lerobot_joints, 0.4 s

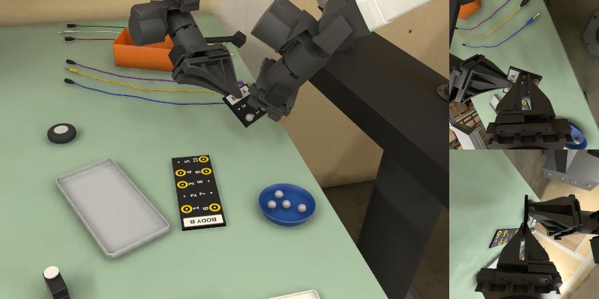R joints 12 47 68 62 32 -7, 448 -72 98, -15 84 -53, -28 47 83, 5. L joints 37 25 99 24 78 95, 408 -60 97, 29 -48 -83, -74 44 -51, 13. Camera 776 644 563, -32 -73 -60, -93 38 3
{"right_j1.pos": 12.0, "right_j2.pos": 47.3, "right_j3.pos": 68.1, "right_j4.pos": 61.5, "right_j5.pos": 31.8, "right_j6.pos": -7.5, "right_grip.pos": 7, "left_j1.pos": 36.9, "left_j2.pos": 25.1, "left_j3.pos": 99.0, "left_j4.pos": 23.8, "left_j5.pos": 77.9, "left_j6.pos": 95.2, "left_grip.pos": 17}

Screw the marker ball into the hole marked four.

{"right_j1.pos": 12.1, "right_j2.pos": 47.3, "right_j3.pos": 68.1, "right_j4.pos": 61.6, "right_j5.pos": 31.5, "right_j6.pos": -7.4, "right_grip.pos": 0, "left_j1.pos": 37.3, "left_j2.pos": 27.7, "left_j3.pos": 92.1, "left_j4.pos": 28.1, "left_j5.pos": 77.9, "left_j6.pos": 66.3, "left_grip.pos": 15}
